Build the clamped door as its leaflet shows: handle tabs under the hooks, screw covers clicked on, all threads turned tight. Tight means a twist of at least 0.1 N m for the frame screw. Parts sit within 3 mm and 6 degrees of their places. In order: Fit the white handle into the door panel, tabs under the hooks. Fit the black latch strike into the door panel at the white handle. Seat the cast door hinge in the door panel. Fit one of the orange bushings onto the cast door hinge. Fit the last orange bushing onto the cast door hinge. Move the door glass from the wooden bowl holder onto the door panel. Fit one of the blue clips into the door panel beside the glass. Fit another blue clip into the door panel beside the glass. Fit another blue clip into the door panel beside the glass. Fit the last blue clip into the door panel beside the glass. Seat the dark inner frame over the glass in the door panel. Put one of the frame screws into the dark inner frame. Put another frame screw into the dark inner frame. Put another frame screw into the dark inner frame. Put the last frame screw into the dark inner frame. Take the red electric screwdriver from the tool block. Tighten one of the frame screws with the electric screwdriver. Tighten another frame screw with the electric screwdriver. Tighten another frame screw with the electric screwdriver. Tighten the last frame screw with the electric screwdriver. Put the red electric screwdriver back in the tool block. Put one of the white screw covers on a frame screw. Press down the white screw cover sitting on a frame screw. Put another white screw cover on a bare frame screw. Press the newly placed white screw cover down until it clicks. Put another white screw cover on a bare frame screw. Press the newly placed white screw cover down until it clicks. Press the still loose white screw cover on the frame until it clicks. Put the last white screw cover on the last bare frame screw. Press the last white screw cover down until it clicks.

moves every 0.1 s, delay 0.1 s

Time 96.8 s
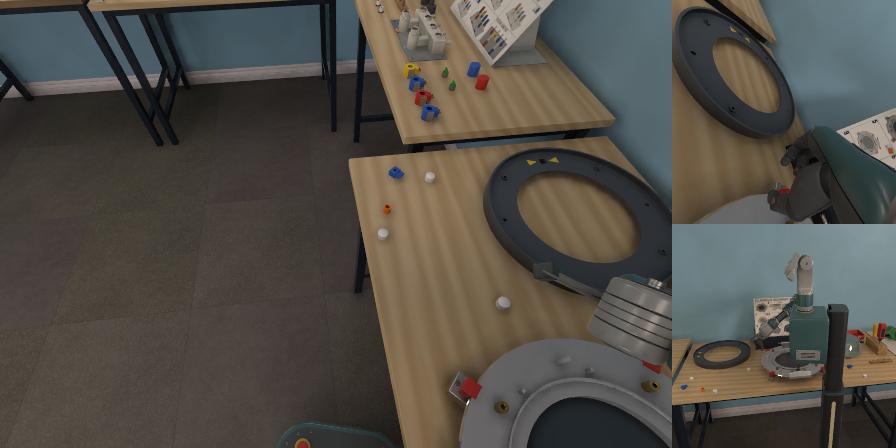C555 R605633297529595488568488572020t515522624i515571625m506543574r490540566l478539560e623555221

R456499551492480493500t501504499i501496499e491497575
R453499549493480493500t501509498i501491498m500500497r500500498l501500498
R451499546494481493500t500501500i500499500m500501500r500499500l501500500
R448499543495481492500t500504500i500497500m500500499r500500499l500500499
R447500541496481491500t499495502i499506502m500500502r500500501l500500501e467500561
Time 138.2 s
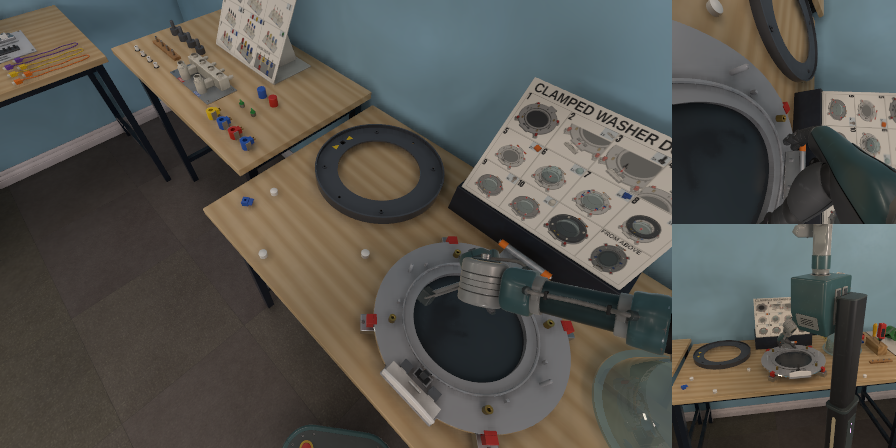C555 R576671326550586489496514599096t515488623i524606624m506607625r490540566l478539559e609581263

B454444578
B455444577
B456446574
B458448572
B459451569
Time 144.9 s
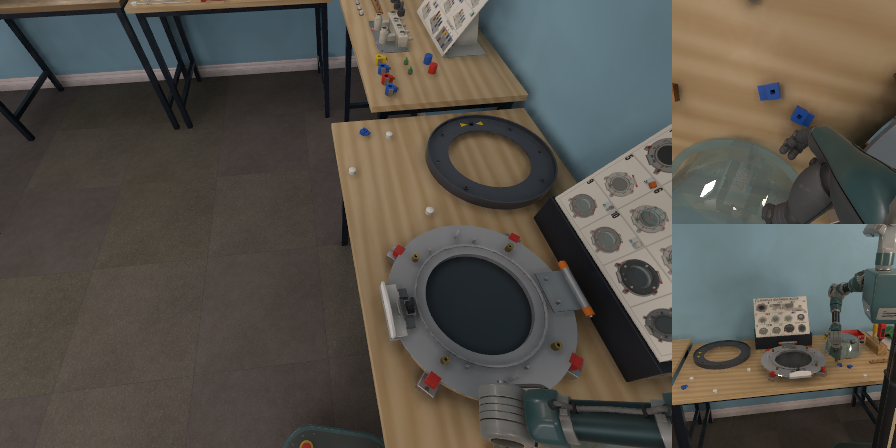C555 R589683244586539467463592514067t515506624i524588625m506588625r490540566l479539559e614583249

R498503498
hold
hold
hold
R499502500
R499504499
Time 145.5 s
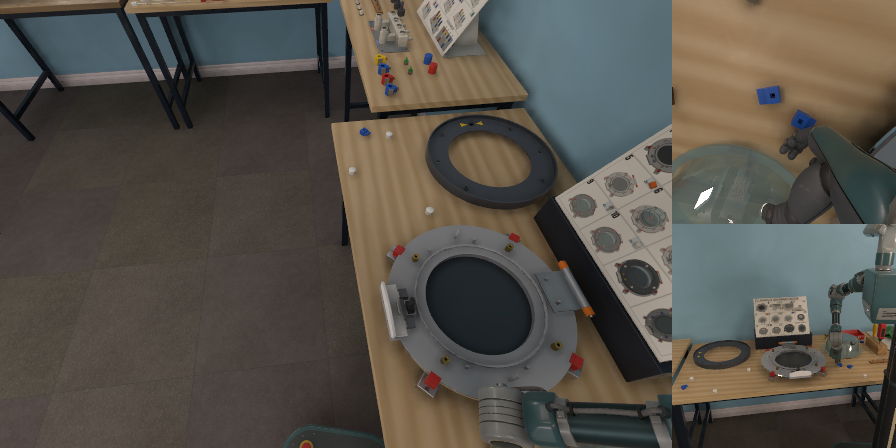C555 R589685244585541467462591514067t515506624i524588625m506588625r490540566l479539559e614584249

R499505499501500499500
R499505499
R499505499
R499499499m500503500
R501498499m500506500
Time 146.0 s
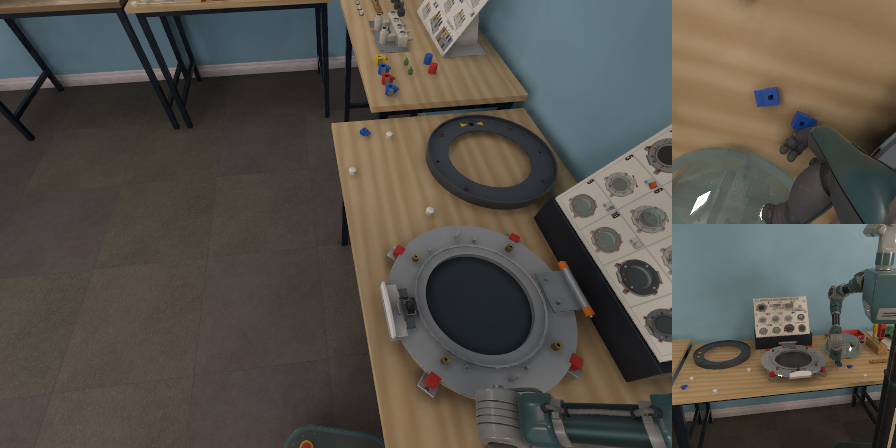C555 R589688244585541468462591515065t515506624i524588625m506583625r490540566l479539559e613586249

Rm501506500
Rm501505500
hold
R499500499m500506501
hold
R501500498499500498500
R503499497497500496500m500506500
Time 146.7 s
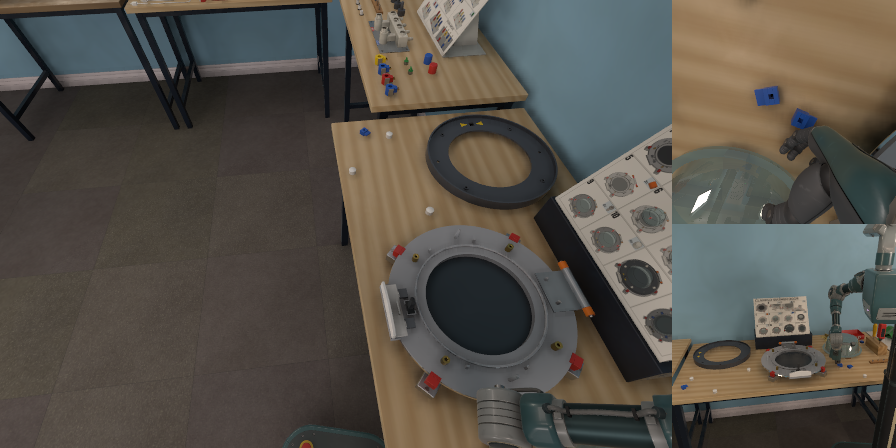C555 R589687244585541468462591515066t515506624i524588625m506587626r490540566l479539559e614585249

R506499496496500491500
R509499495495500488500
R510499494495500488500
R511498494496500490500
R508497495497500493500
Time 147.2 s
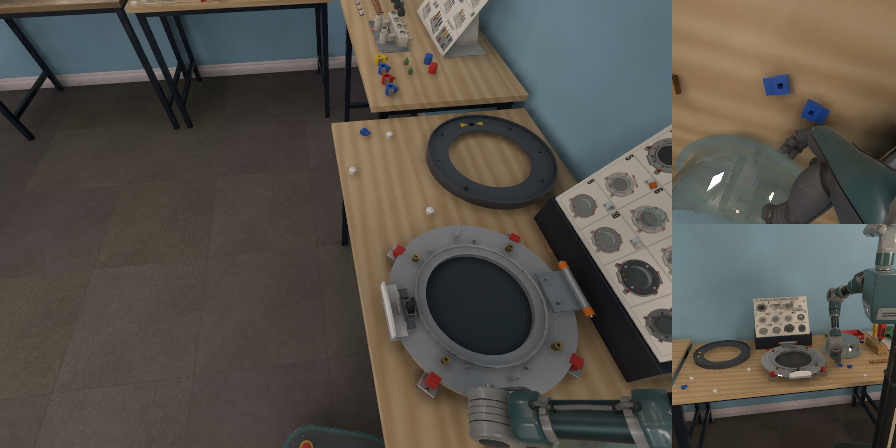C555 R593686242590525465477597509068t515506624i524589625m506589626r490540566l479539559e611589252

R504494497m500503499
R502493497m500501499
R502494498t500501500i500498500m500503499
R501496498t500506500i500494501m500497500r500500499
R499497499t500510500i499492501m500494500r500500497l500500498
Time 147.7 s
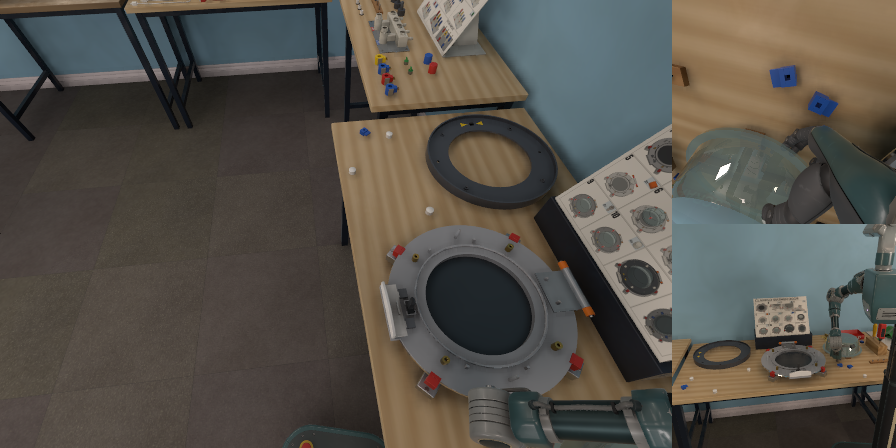C555 R595683241591521465480598507074t515506624i524595625m506595625r490540566l479539559e611589252

R499498499500500500500t500511500i499490501m500492500l500500497
Rt500495500i500494500m500494500r500500501l500500501
Ri500495500m500495500l500500502
Rt500501500i500498500m500499500
Rt500511500i500499501
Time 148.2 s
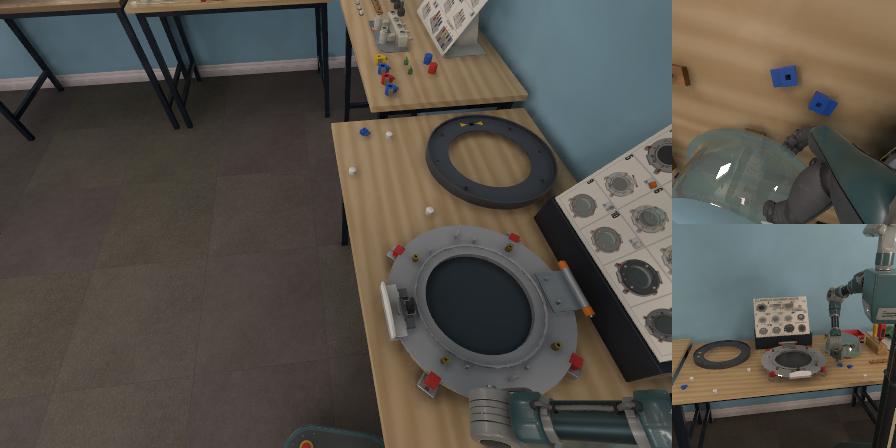C555 R595683241591521465480598507069t515508624i524591625m507592625r490540566l479539559e611588251

Rt500511500m500499500
Rt500499500i499495501
Rt501506499i499489501m500491500r500500498l500500499
Rt501518496i499483500m499485499r500500497l500500497
Rt502527493i499479499m499482498l501500497
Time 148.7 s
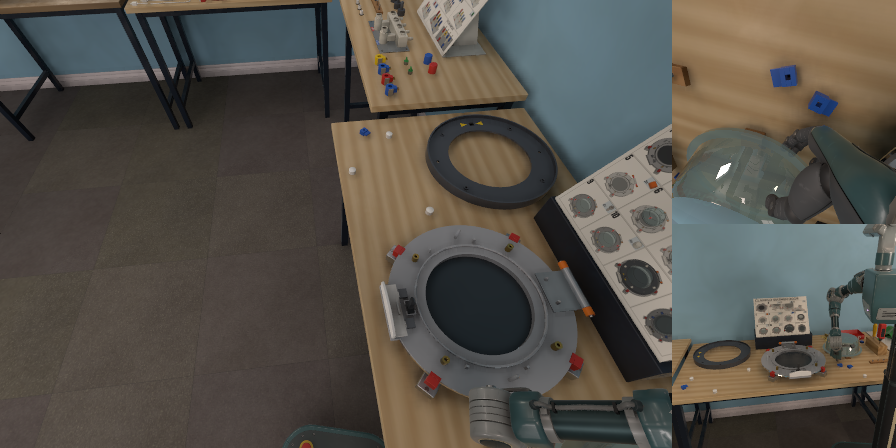C555 R595683241591521465480598507058t515518624i524592625m507592625r490540565l479539559e611588251

Rt502521494i499483499r500500497
Rt502518494i499481497m500483497r500500497l501501498
Rt501512496i499482497m500485497l500500498
Rt500509497i499483497m500486497r500500497l500500498
Rt500507499i499486498m500489498r500500497l500500498
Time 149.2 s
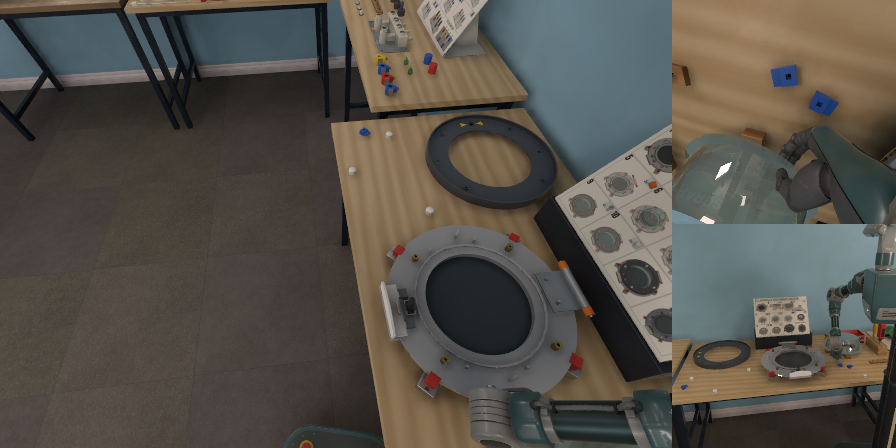C555 R595683241591521465480598507005t518549616i523569624m506570623r490540561l479540555e611588251

Rt500506499i499488498m500491498l500501498
Rt501508498i499488497m500491498r500501497l500501498
R499499499t501510496i499487496m500490497l500501498
Rt501511495i499486496
R499500499m499489497r499501499l500501499
R498500499500500500500i498485496l500501499
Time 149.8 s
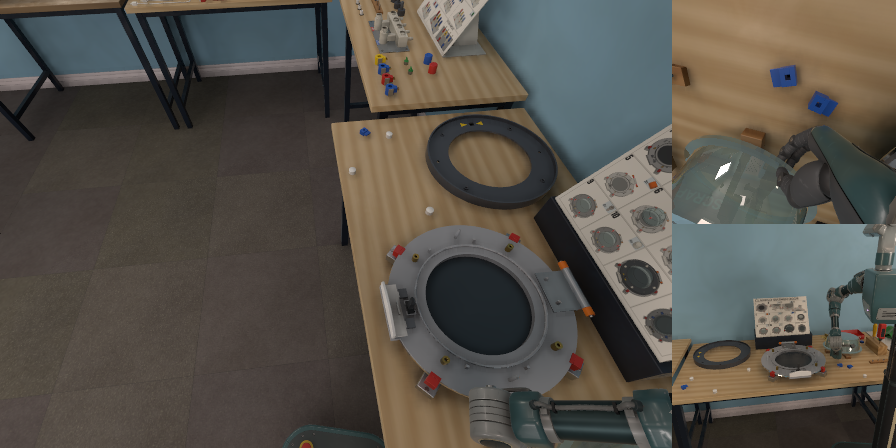C555 R595683241591521465480598507001t518550618i524567624m507567624r490541557l478541552e611588251

R496499500501500501500t501511494m499489496r500501499
R494496501501500502500t501512494r500502499
R491493503501500503500i498486496
R489489504502500503500
R488485504502500504500
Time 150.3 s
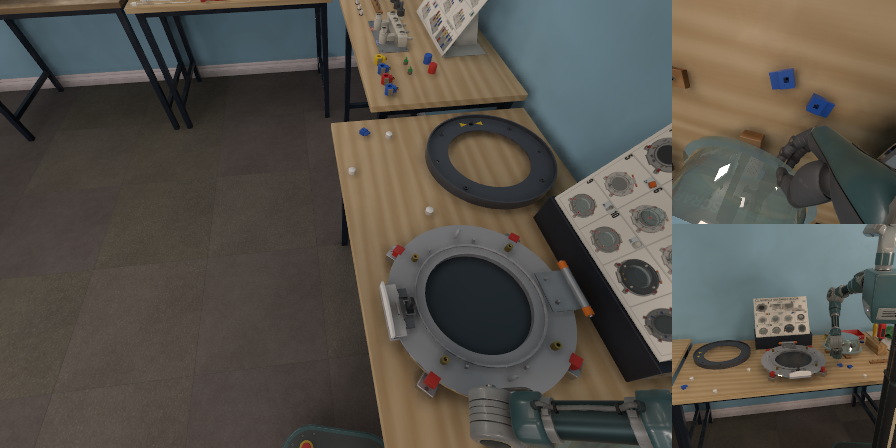C555 R593683241591524465478597508001t518550618i524566625m506566624r490543556l478542551e611588251

R488480503502500505500
R489477503502500506500
R489475503503501506500
R489474503503501507500t502514493i498484495m500488496
R489473502504500509500
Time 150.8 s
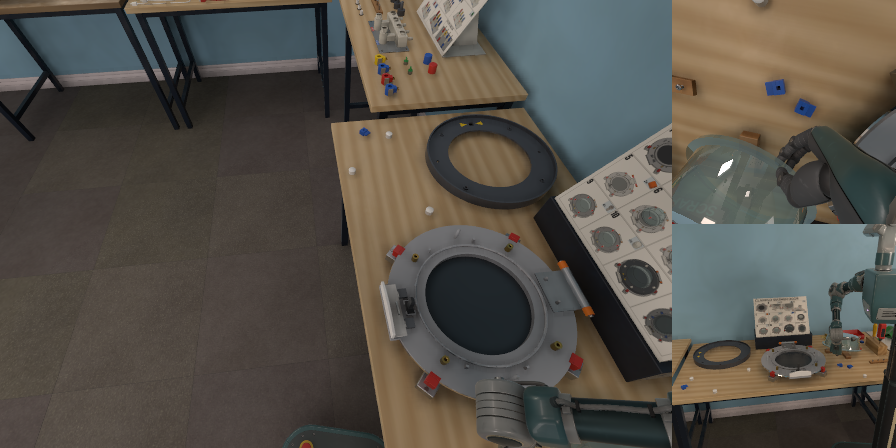C555 R588673244588534466468594512001t518550618i523567625m506566624r490543556l478542551e615581247

R490471502504500511500
R492470501504500511500
R494470501504500511500
R497471500504500512500t501515492
R500471499504501512500
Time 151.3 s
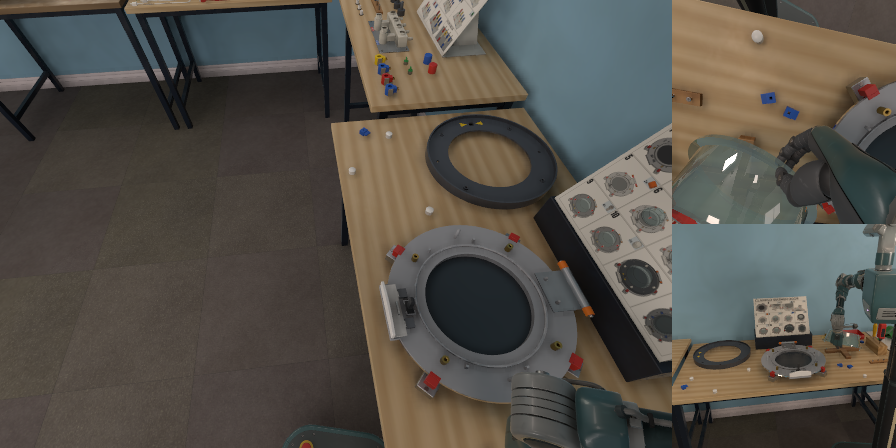C555 R584659245580552470451585519001t518550619i523566625m506565625r490543556l478542551e621567234

R506471497505502512500
R510472496505502512500
R515474496505503512500e485464435
R517476496505503511500e479471438
R518479497504504510500
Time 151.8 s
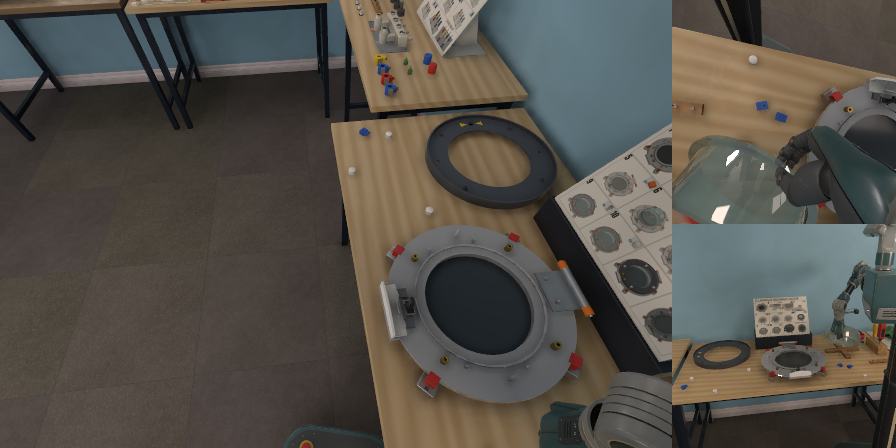C555 R589646245565571473434570527001t518550619i523566625m506565625r490543556l478542551e620548205

R515482497503503508500
R511487499503502506500t501516491
R506492500502501503500
hold
R499498501
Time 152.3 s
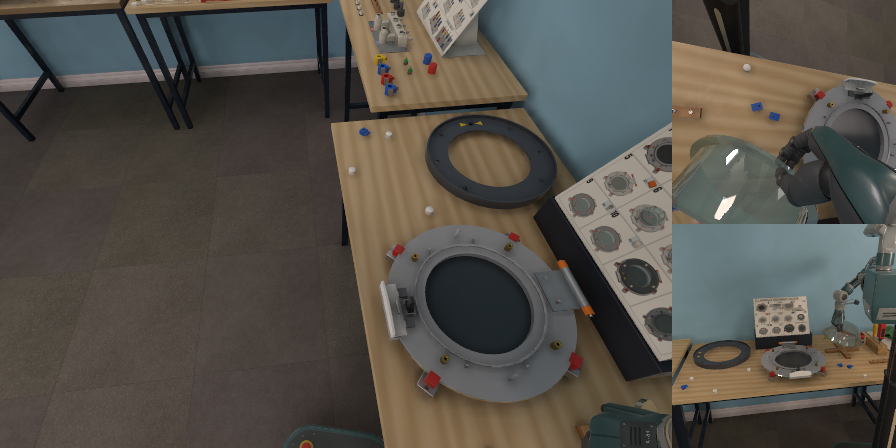C555 R596639244554580475427560534001t518550619i523566625m506565625r490543556l478542551e611539187

hold
hold
R495498501
R493498502
R489498504
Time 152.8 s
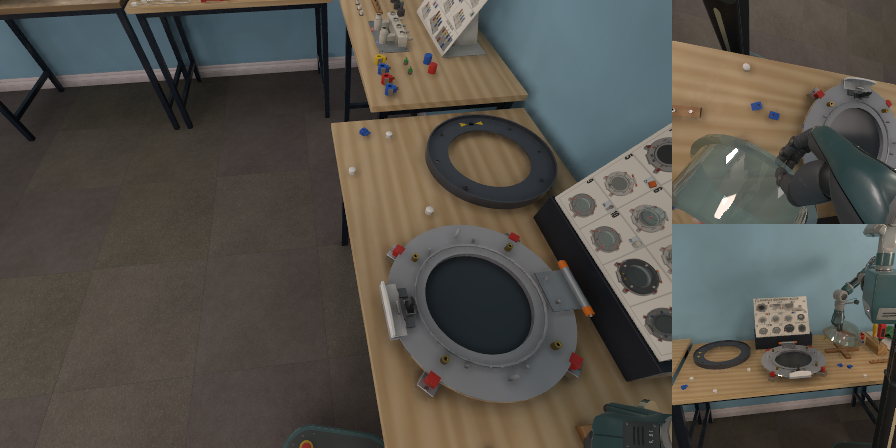C555 R596638244554580475427560534001t518550619i523566625m506565625r490543556l478542551e611539187

R486498505
R485498506
R486498506
R489498505
R491499504t501517490
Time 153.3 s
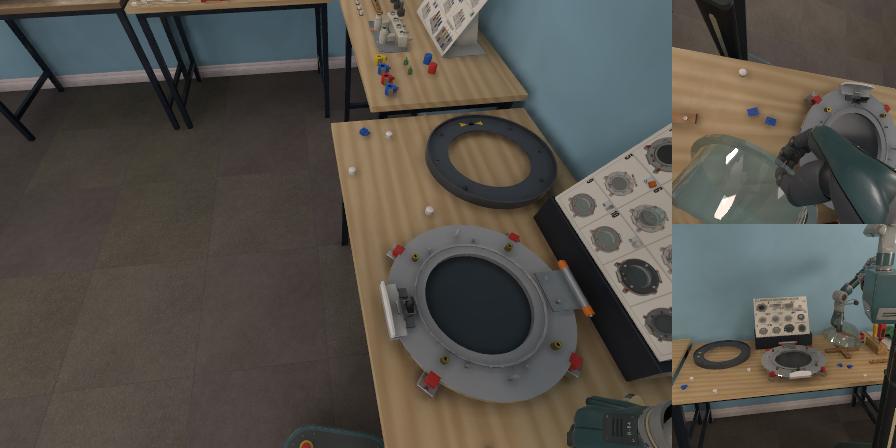C555 R591638246554580475427560534001t518550619i523566625m506565625r490543556l478542551e614541191

hold
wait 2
R498499500t500509495i499492498m500495498
Rt500499500i500499500m500499500
Ri500501500m500501500
Rt500498500i500501500m500501500
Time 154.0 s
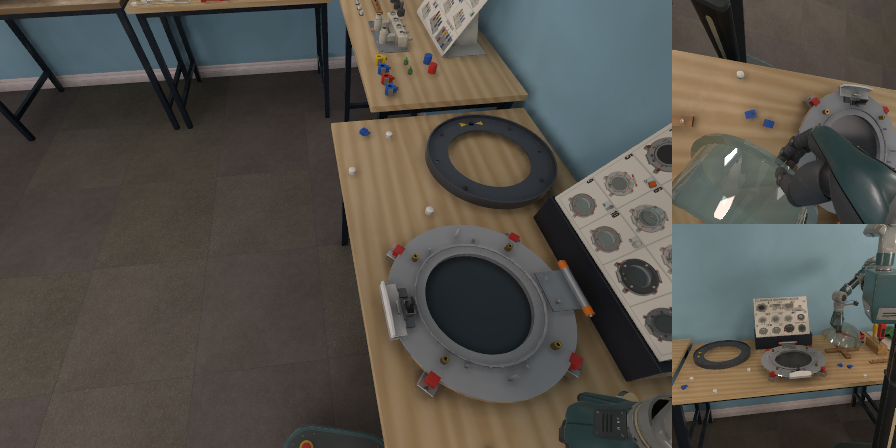C555 R589638247554580475427560534002t518549619i523567626m507565625r490543556l478542551e615542193

R499499499t500498500i500502499m500502499
Rt500497500i500502499m500502499
Rt499487503i500503499m500504499r500498504l500498503
Rt498483505r500499503l500499503
Rt497484504m500502500r500498507l501498506
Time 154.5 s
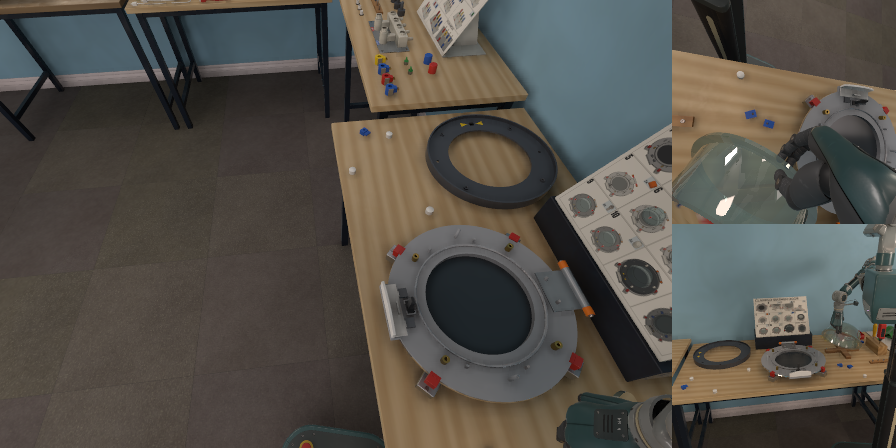C555 R589638247554580475427560534013t518544620i524573625m507571625r490543556l478542551e615542193

Rt498489503i500498500r500500504l500500504
R499499500t499494501i500497500m499499500r500500504
Rt499496501i500496500r500500502l500500502
R501498499i500495499m499498499r500500502
R503496498i500495499m500497500
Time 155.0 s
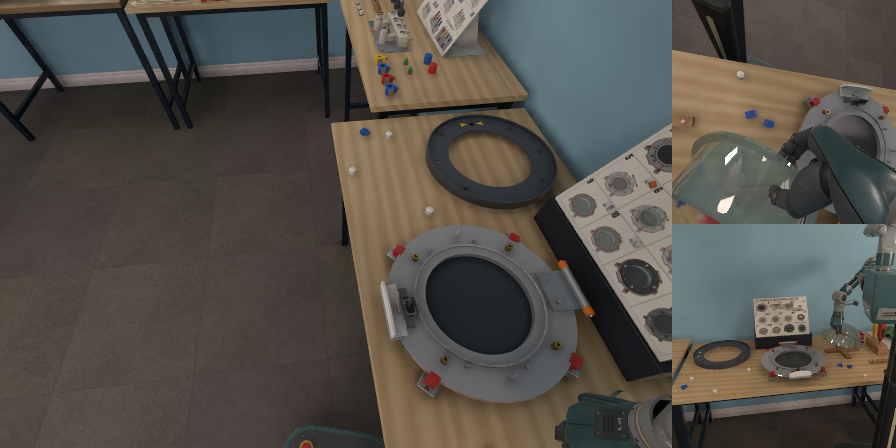C555 R589638247554580475427560534033t515527624i524575626m506574625r490541563l478540557e615542193

R505495496499500499500i500495499r500500502l501500501
R507494495498500497500i500495499r500499501
R509493495498500497500r500499501l500499501e495498491
R509493496498500497500i499496500l500499501
R508495496499500497500i499496500
